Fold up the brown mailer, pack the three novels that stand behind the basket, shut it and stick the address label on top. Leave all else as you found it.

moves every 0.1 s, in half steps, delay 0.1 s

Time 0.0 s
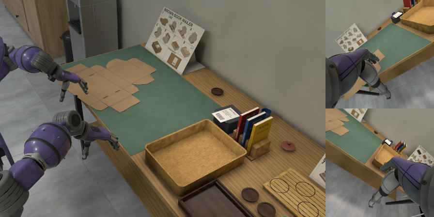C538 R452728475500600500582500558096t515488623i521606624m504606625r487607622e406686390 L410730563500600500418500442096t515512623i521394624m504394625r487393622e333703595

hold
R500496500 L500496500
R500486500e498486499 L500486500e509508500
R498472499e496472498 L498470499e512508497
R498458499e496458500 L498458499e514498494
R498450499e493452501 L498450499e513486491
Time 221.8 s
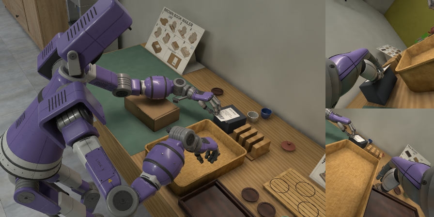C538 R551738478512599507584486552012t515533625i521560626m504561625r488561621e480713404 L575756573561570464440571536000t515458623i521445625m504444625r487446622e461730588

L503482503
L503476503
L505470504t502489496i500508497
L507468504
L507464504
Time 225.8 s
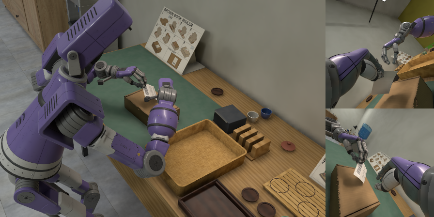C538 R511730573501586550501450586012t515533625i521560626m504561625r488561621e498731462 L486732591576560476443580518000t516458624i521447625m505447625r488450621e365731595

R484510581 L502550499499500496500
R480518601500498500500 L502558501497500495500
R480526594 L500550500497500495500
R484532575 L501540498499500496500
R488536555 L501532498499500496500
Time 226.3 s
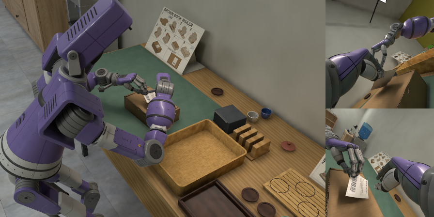C538 R507733590500587550500450587012t515533625i521560626m504561625r488561621e496731477 L487742591578557475446582517000t516458624i521447625m505447625r488450621e368740585

R492542535 L500530500
R492544521 L499530502499500498500
R495544509 L499530502499500496500
R499544504 L498528499
R499544502 L500518500
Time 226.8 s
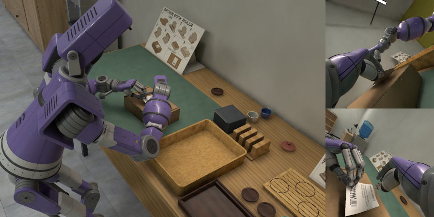C538 R505744599500587550500450587012t515533625i521560626m504561625r488561621e492733484 L487750591580554475449584516000t516458624i521447625m505447625r488450621e371745577

R500540500 L500506500
R500532500 Lt503490496i499510496m500501500r499500500
R500524500
R500518500
R500516500
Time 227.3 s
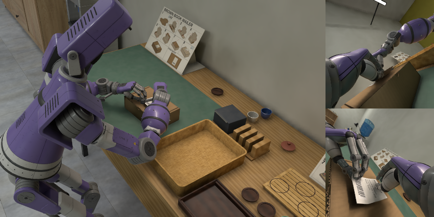C538 R505753599500586550500450586011t515534624i521560626m504561625r488561621e490736483 L487752591581553475449585516000t516458624i521447625m505447625r487450621e372746576

R500516500
Rt500495501
Rt500493501
Rt500491502 Li499509496m500503499r501502500
Rt500490502 Lt502492497i499507497m500502499r501501500
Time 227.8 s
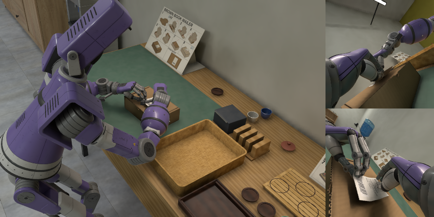C538 R505754599500586551500449586006t515539623i521560626m504561625r488561621e489736483 L487752591581554475449584516000t516458624i521447625m505447625r487449621e372746576

Rt500489503 L502496501t501497499i500502499m500501500r500501500
Rt500488503 L504492499t500501500i500499500m500499500r499499500e498496508
L507492498t500501500i500499500m500498500r499498500e500496508
Rt501487503 L505494497t500502500i500498500m500497500r500497500e500498506
Rt501487503 L502496501t501502500i500497500m500497500r500497500e499500502
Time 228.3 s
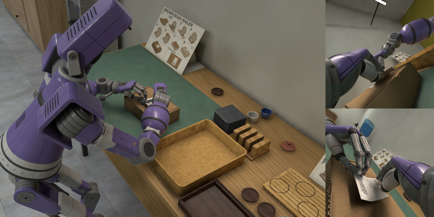C538 R505754599500586551500449586008t515537623i521560626m504561625r488561621e489736483 L487751591581554475449584516000t515460624i521447625m505446626r487449622e372746577

Rt501486503 L497498503t501506500i500494500m500493500r500492500e498498499
Rt500485503 L491500508t500513500i500489500m500489500r500490499e494498498
Rt500484503 L486500511t499514500m500491500r501491500e492496498
Rt500484503 L484500512r501492500e490496497
Rt500483503 L486500512t500502501e492496498
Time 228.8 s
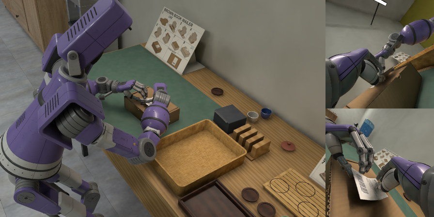C538 R505753599500586551500449586009t515537623i521560626m504561625r488561621e489736483 L486750591581553475449584516021t515472624i521436625m504435626r487438621e371745577

L488502513e492496498
Rt500483503 L488500513t500497500e494496498
L488500513e494496500
Rt500482503 L488502513e493496502
L486500519501500504500e488490511
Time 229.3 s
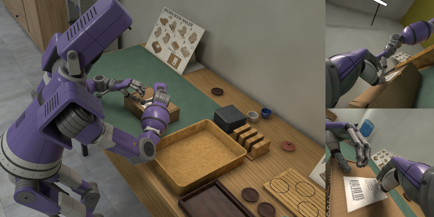C538 R505753599500586551500449586010t515535624i521560626m504561625r488561621e489736483 L482750595581553475449585516024t515473624i521434625m504433626r488433621e369744577

L484498525503500509500e482480524
Rt499481503 L483496530506500521500
L484494531510500530500
L487492530510500536500
Rt499481503 L490494526511500534500
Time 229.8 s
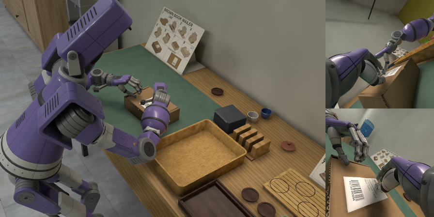C538 R505753599500586551500449586011t515535624i521560626m504561625r488561621e490736483 L478750601573565477438576520024t515473624i521434625m504433626r488433621e364736586

L495500517507500525500
Rt500480503 L497510510504500514500
L499518504502498507500
L500520500
Rt499480503 L500514500
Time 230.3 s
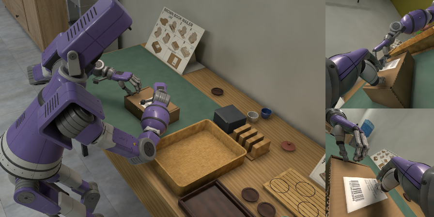C538 R505753599500586551500449586011t515534624i521560626m504561625r488561621e490736483 L476752605559579482425562523024t515473624i521434625m504433626r488433621e361725597

hold
Rt499479503 L502504501t500503501
Rt500479502 Lt499504501
R498516493 Lt499505502
R484512476
R470506460 Lt499506501
